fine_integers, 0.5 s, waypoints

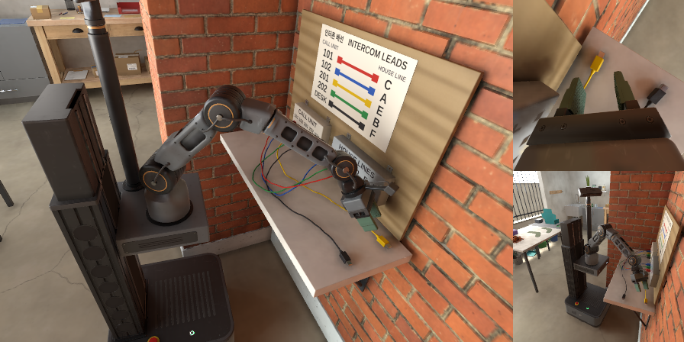R 615 -312 74, 47 -42 -78, -67 -75 0, 48. Base. Camera 116 -806 679, 24 77 -59, 96 -26 5
61507,-31208,7371,25737,-9825,9085,4762,0,0,0

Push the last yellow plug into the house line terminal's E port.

64563,-33829,2365,25141,-10765,8890,4762,-10,0,2
